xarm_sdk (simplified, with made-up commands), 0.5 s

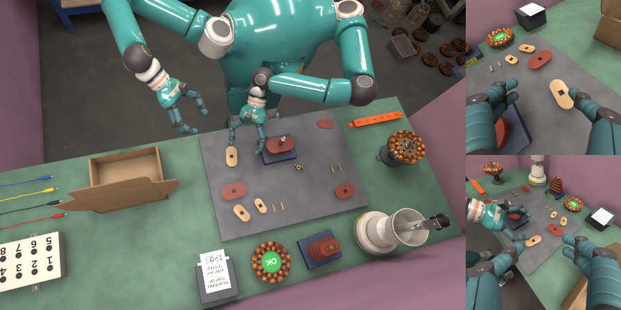R 347 -352 262, 54 54 -65, 76 -64 11, 59, tips 0 -39 145, 12 37 147, -12 38 146. L 399 -202 107, 67 -34 -66, -59 -79 -19, 80, tips 0 49 146, 12 -48 147, -12 -48 146. Base. Camera 742 -404 1062, -31 15 -94, 23 97 8
right.set_servo_cartesian([346.9, -352.1, 261.7, 170.5, -49.0, 57.5])
right.set_gripper_position(399)
right.move_thumb(0.0, -38.7, 145.4)
right.move_index(11.5, 37.3, 146.7)
right.move_middle(-11.5, 38.0, 146.4)
left.set_servo_cartesian([399.2, -201.6, 107.1, -164.0, -47.0, -48.5])
left.set_gripper_position(537)
left.move_thumb(0.0, 49.0, 145.6)
left.move_index(11.5, -47.6, 146.8)
left.move_middle(-11.5, -47.8, 146.3)
base.move(0.0, 0.0, 0.0)

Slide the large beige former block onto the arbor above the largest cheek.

right.set_servo_cartesian([346.8, -352.1, 262.0, 170.5, -49.0, 57.5])
right.move_thumb(0.0, -38.6, 145.4)
right.move_index(11.5, 36.9, 146.8)
right.move_middle(-11.5, 38.0, 146.8)
left.set_servo_cartesian([395.7, -240.6, 69.3, -163.7, -49.4, -31.5])
left.move_thumb(0.0, 48.9, 145.7)
left.move_index(11.5, -47.9, 146.8)
left.move_middle(-11.5, -47.4, 147.1)
base.move(0.1, -0.2, 0.0)
